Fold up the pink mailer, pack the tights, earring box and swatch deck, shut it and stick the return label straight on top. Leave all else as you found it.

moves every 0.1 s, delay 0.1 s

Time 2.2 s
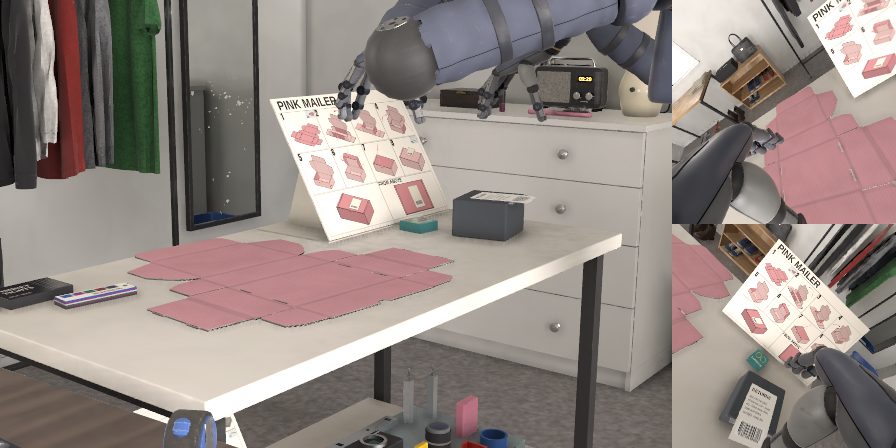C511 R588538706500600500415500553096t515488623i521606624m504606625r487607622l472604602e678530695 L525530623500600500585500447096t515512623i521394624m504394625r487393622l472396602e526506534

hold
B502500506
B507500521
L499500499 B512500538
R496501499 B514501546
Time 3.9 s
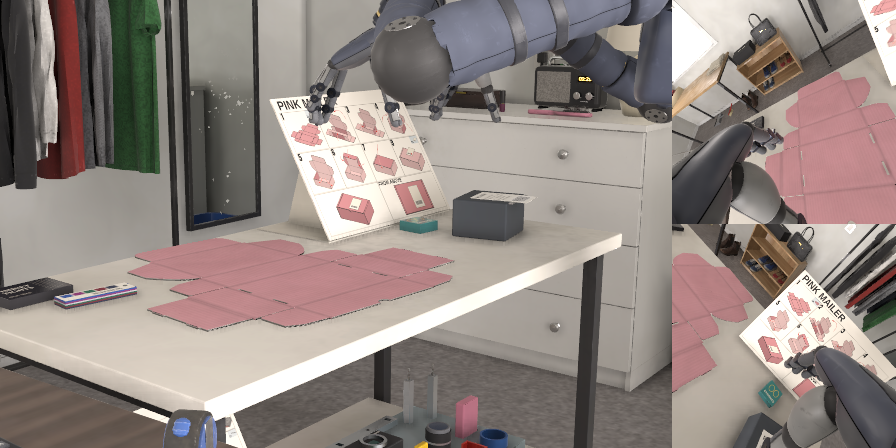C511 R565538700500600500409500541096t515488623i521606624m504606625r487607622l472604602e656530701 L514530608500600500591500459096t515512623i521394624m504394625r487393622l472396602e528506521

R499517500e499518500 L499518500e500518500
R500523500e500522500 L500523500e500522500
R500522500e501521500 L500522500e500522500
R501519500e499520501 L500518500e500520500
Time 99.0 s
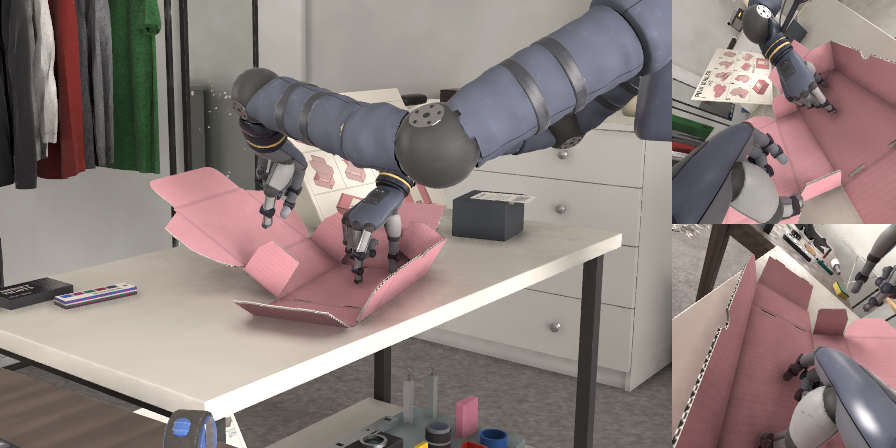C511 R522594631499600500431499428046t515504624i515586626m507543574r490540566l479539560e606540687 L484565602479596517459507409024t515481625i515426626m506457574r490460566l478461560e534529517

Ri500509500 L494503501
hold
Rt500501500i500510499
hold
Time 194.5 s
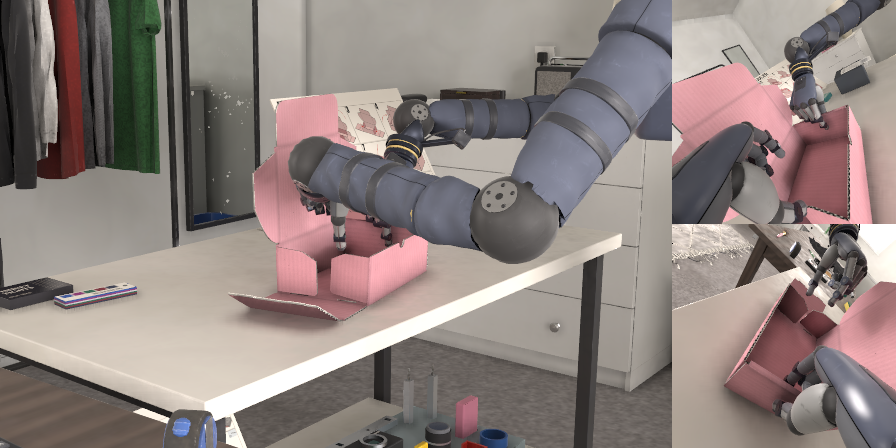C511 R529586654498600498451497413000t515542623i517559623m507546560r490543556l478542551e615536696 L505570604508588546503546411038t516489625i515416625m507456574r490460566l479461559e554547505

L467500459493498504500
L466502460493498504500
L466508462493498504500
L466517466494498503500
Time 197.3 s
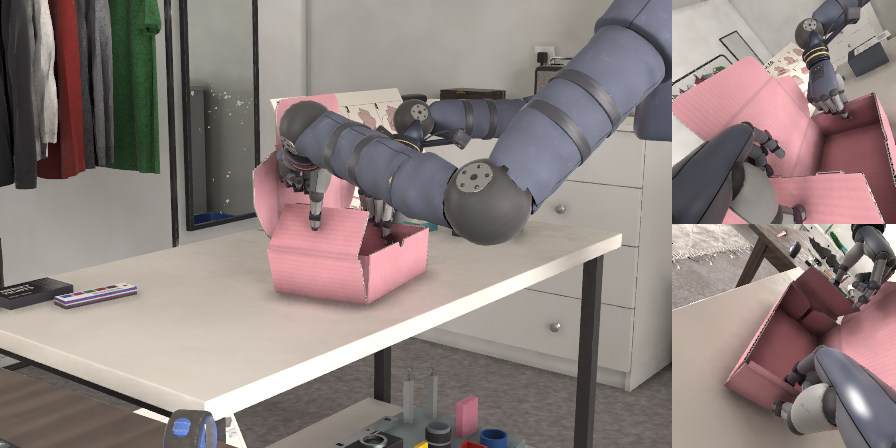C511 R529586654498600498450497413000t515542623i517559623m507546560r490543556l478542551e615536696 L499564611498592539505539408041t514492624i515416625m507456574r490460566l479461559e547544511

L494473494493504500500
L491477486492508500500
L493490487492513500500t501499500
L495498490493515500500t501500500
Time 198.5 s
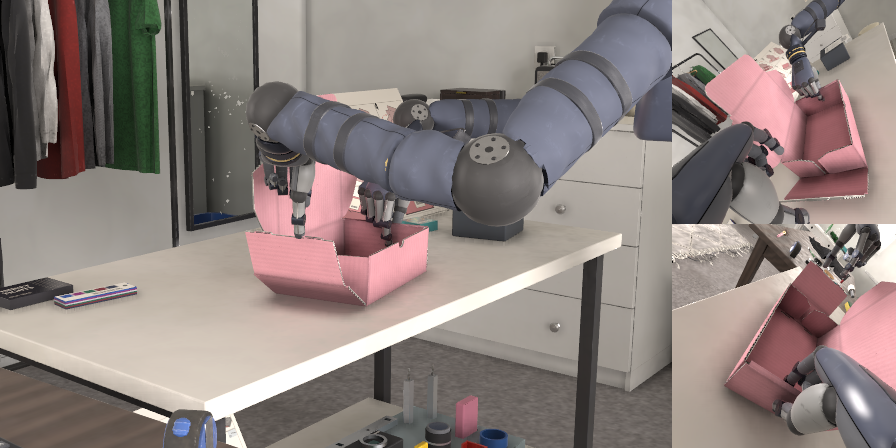C511 R529586654498600498450497413000t515542623i517559623m507546560r490543556l478542551e615536696 L494562580501595530495530405048t515497625i515410625m507456574r490460566l479461559e548535495

L488516451503492500500
L492511470502495499500
hold
hold
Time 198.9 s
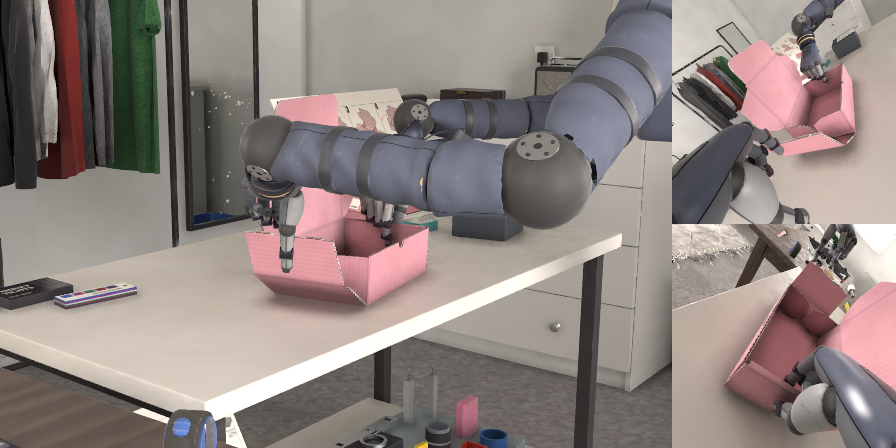C511 R529586654498600499450498413000t515541623i517559623m507546560r490543556l478542551e615536696 L490567561498594535505535406048t515497625i515410625m507456574r490460566l479461559e557533484

L498501503
hold
hold
L498502502
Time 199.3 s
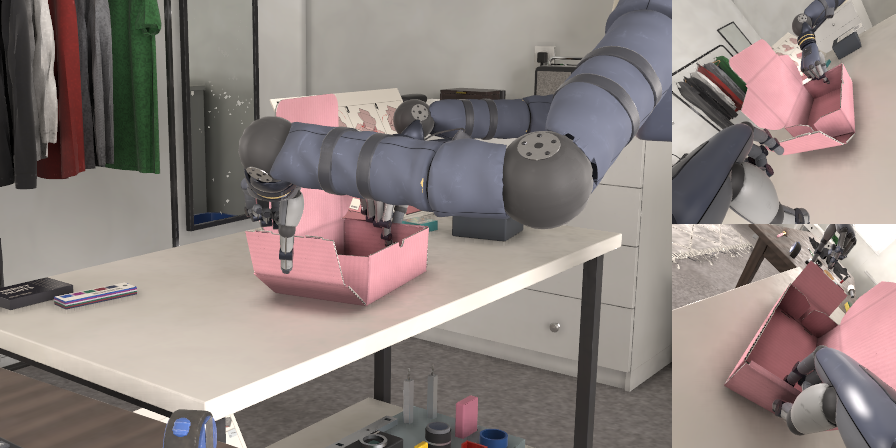C511 R529586654498600498450497413000t515542623i517559623m507546560r490543556l478542551e615536696 L490567561498594534505534406048t515497625i515410625m507456574r490460566l479461559e556533484

L498502503
hold
hold
L498501502
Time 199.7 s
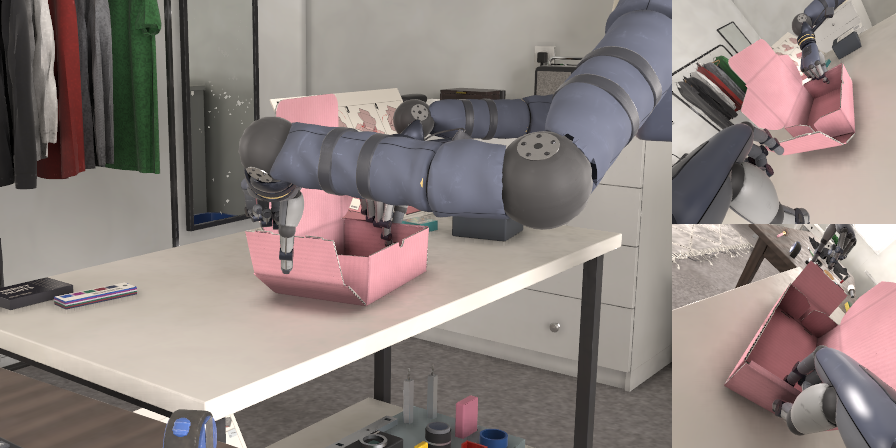C511 R529586654498600498450497413000t515542623i517559623m507546560r490543556l478542551e615536696 L490567561498594534505534406048t515497625i515410625m507456574r490460566l479461559e556533484

hold
L499514504
L500536507
L503540513t500499500
L507525520501501500500
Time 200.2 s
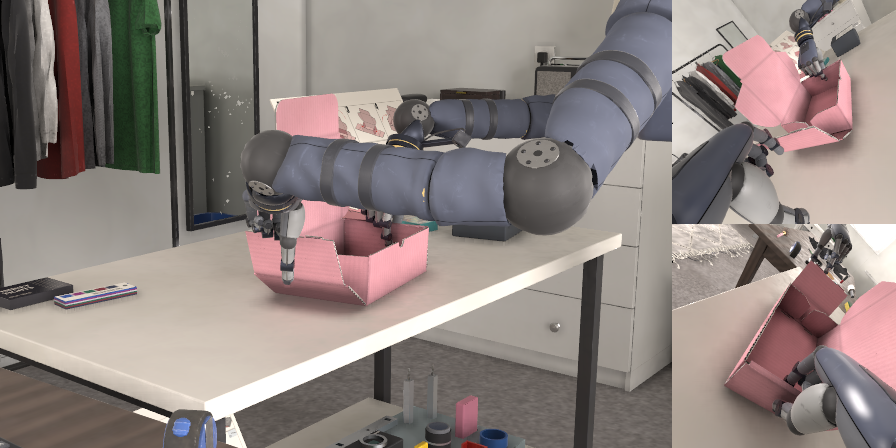C511 R529586654498600498450497413000t515542623i517559623m507546560r490543556l478542551e615536696 L490571562498594534505534406048t515497625i515410625m507456574r490460566l479461559e557536486

L508509524501502500500i500501500
L509502524501502500500t500499500
L508499524502502500500t500498500i500504500
L508498524502502500500t500499500i500501500e498502505
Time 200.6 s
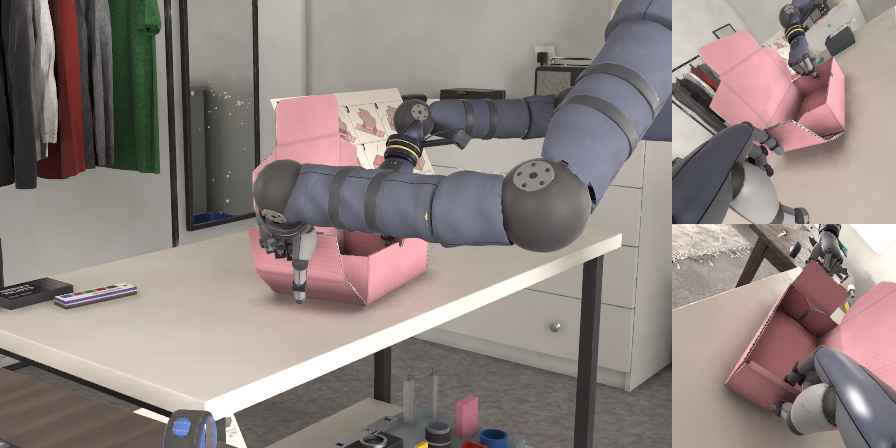C511 R529586654498600498450497413000t515542623i517559623m507546560r490543556l478542551e615536696 L494580571499593536503536407047t515496625i515411625m507456574r490460566l479461559e558541490

L508499524503503500500t500498500i500503500
L507501523505505500500t500491500i501509500m500500499r500500499l500500499
L507503524507508499500t501482499i502518499m500500497r500500497l501500497
L505503525508509499500t501472496i502527496
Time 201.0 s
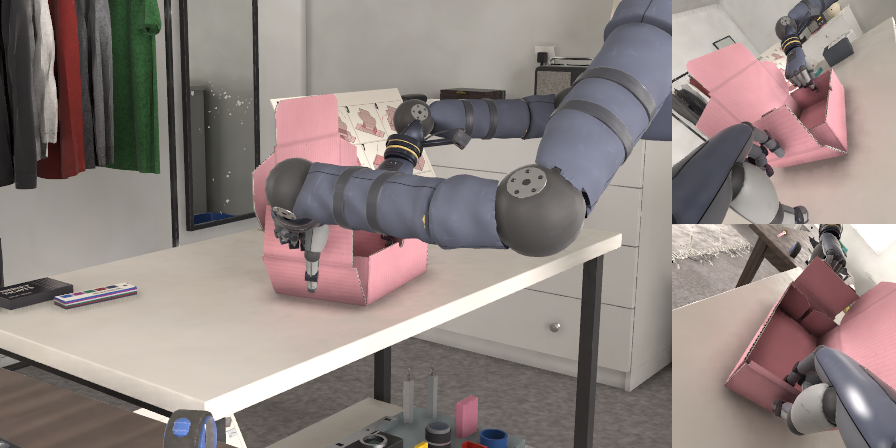C511 R529586654498600498450497413000t515542623i517559623m507546560r490543556l478542551e615536696 L498579580500592540499540408044t515494625i515414625m507456574r490460566l479461559e557543494

L505503525508509499500t500503500i500493501m500500502r500500501l500500501
L505503524508510498500i498482502l500500502
L504503524507512498500t499514502i498478502m500500502
L503503523503513499500i499487499m500500501l500500501
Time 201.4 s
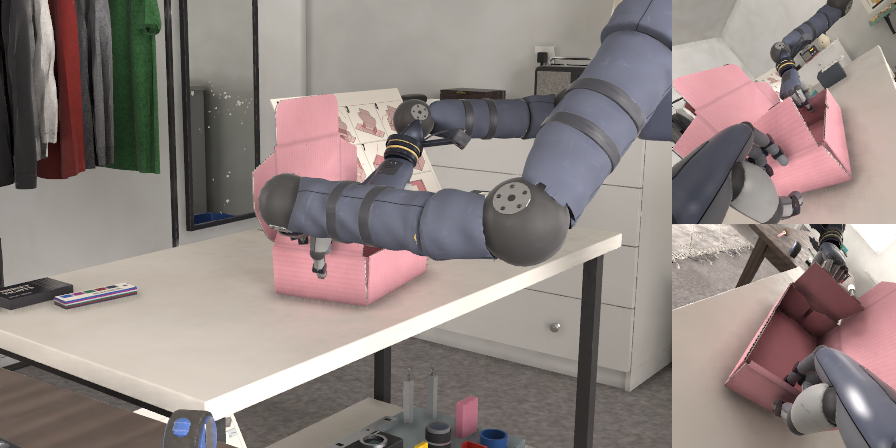C511 R529586654498600499451498413000t515542623i517559623m507546560r490543556l478542551e615536696 L502579590507586550488550415021t516479624i516429625m507456573r490460564l479461558e555547504

L505506525497513501500t500498500i499485501
L507508527491513503500i499479502
R504520501 L507509527486512504500t500495500
L506513523483511505500i498470503
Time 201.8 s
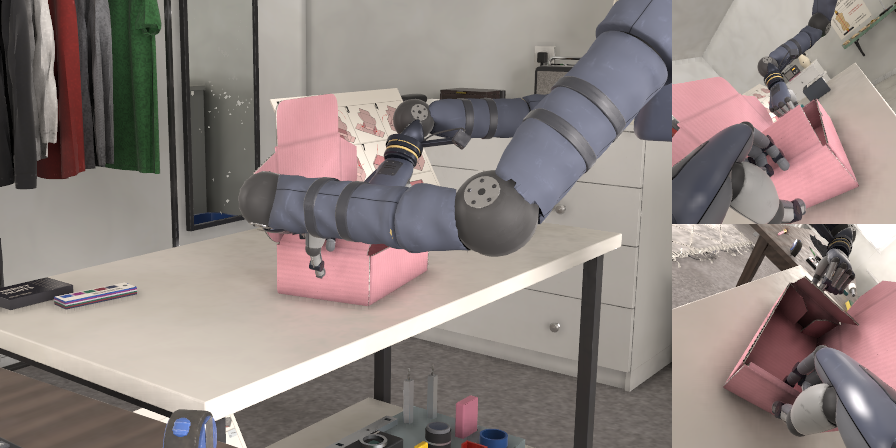C511 R529586654498600499450498413000t515540623i517557623m507546560r490543556l478542551e615536697 L502578596515585550473552419025t515487625i516437623m507456574r490460566l479461559e548546513

L506517520482508506500i498481505
L507520517481505507500t500496499i497475506
L506523514481503508500t500495499i497483507
L504525510482501507500t500491499i497485508m500500498r500500499l500500499
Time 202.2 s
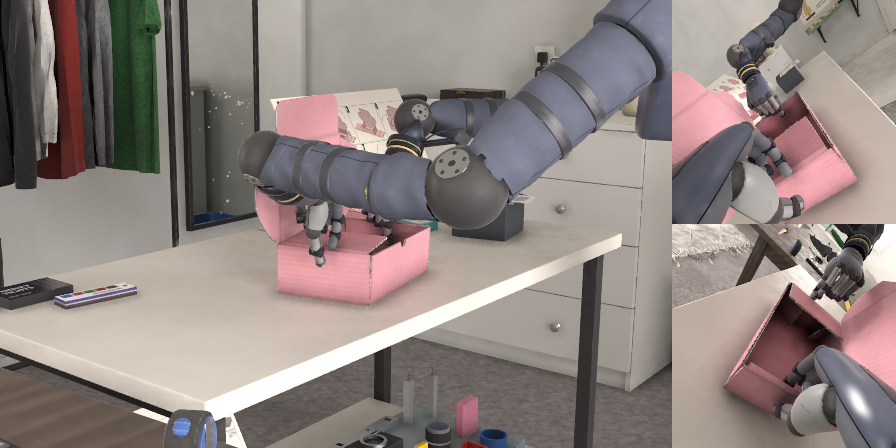C511 R529586654498600499450498413000t514540623i517557623m507546560r490543556l478542551e615536697 L503577602511596525457528414014t515482625i519450617m507456575r490460566l478461560e541540519

L502526505485499506500t501483497i498491507m500500497r500500497l501500498
L499526500488499505500t502473492i499498505m500500497l501500497
L496525494491499503500t502476492i499497506m500500497r500500497l501499497
R502520498 L493524490493497502500t502474490i499500504m500500497r500500497
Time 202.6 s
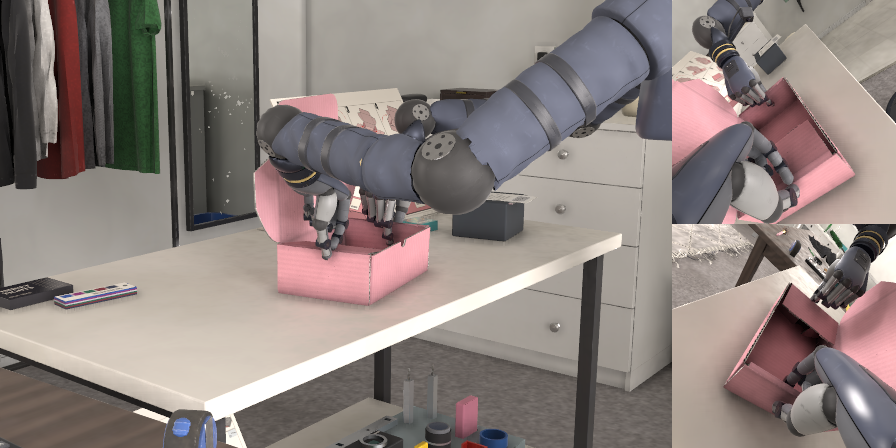C511 R530586655498600499450498413000t514540623i517558623m507546560r490543556l478542551e615536696 L504578604501600506454506411000t516470623i520459612m507456572r490460563l479461558e538537522

L493522490495496501500t502477492i499496506m500500497r500500497l501499498
L495522493t501482495i498492508m500500497r500500497l500500498
Lt501486497i497488510m500500497l500500498
Lt500490498i496484511m500500497r500499497l500500498
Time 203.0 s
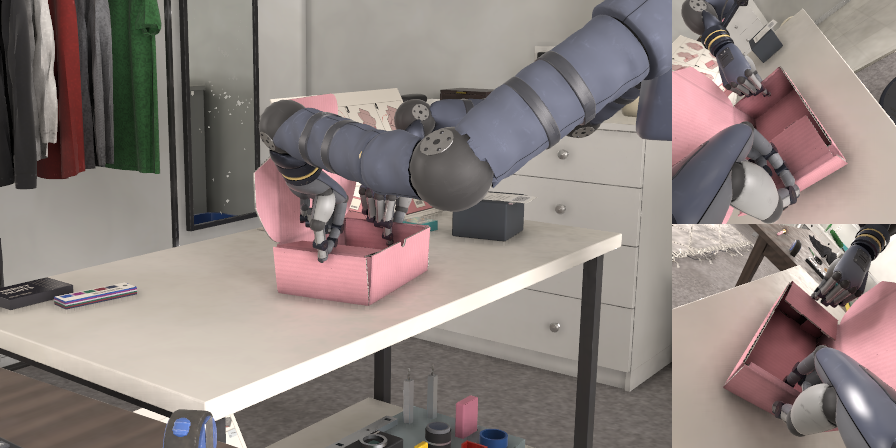C511 R530586654498600499450498413000t514540623i517557623m507546560r490543556l478542551e615536696 L503579601499600500458499409000t516470623i520463612m507456568r490460560l479460555e538536521

L498521499t500491498i496482511m500500497l500499498
Lt500492499i496480512
Lt500493499m500499499r499498499
L498516498t500494499i496478512m500500501r500499501l500500501
